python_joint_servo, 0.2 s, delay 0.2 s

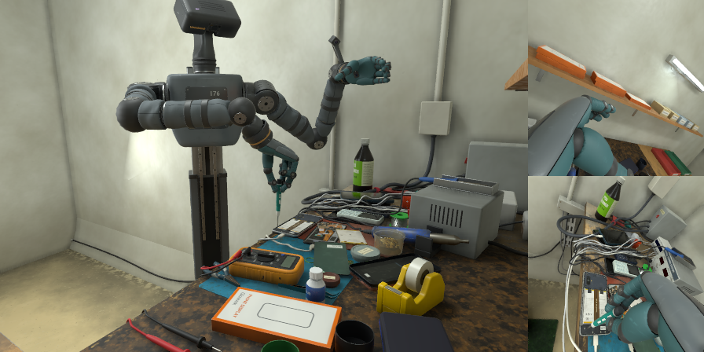R joints 81 3 -85 76 107 -62 -40, 356 161 126, -6 2 -100, -30 95 3, 2, tips 15 37 124, 25 55 126, 6 53 125, -10 42 59, -21 41 53. L joints -27 48 86 132 88 -64 70, 322 388 411, 79 -56 -24, -61 -76 -23, 96, tips 15 12 123, 21 -106 124, 4 -106 125, -13 -107 122, -28 -104 102. Torso joints 688. Camera 1174 -46 342, -96 20 -22, 20 98 -1
right.servo_j([1.412, 0.045, -1.490, 1.328, 1.862, -1.082, -0.690])
right.gripper.move(0.002)
right.move_thumb(0.015, 0.037, 0.124)
right.move_index(0.025, 0.055, 0.126)
right.move_middle(0.006, 0.053, 0.125)
right.move_ring(-0.010, 0.042, 0.059)
right.move_little(-0.021, 0.041, 0.053)
left.servo_j([-0.472, 0.831, 1.508, 2.297, 1.530, -1.117, 1.222])
left.gripper.move(0.096)
left.move_thumb(0.015, 0.012, 0.123)
left.move_index(0.021, -0.106, 0.124)
left.move_middle(0.004, -0.106, 0.125)
left.move_ring(-0.013, -0.107, 0.122)
left.move_little(-0.028, -0.104, 0.102)
torso.move(0.688)

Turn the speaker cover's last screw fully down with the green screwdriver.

right.servo_j([1.396, 0.039, -1.497, 1.323, 1.851, -1.071, -0.694])
right.gripper.move(0.000)
right.move_thumb(0.015, 0.043, 0.122)
right.move_index(0.023, 0.050, 0.124)
right.move_middle(0.006, 0.051, 0.124)
left.servo_j([-0.472, 0.832, 1.507, 2.296, 1.529, -1.116, 1.222])
